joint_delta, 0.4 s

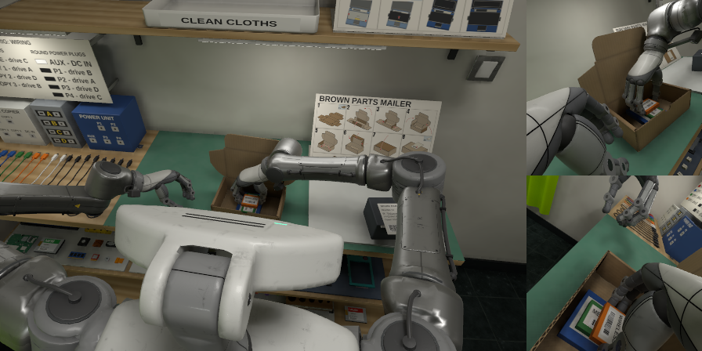R joints 83 35 -86 96 93 -39 -11, 626 69 885, 0 0 -100, 10 100 0, 50, tips 13 17 134, 25 83 136, 7 83 135, -11 83 132. L joints 76 91 -108 120 -11 5 122, 541 254 952, -4 -45 -89, -89 42 -17, 27, tips 15 -29 134, 25 -72 136, 7 -72 135, -11 -74 132. Torso joints 691. Base. Camera -44 -56 1661, 71 9 -70, 12 -99 0

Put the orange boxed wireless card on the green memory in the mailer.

R500500500500500500500503t500498500i500502500m500502500r500502500 L500500500500500500500499t500499500m500500500 B500500500
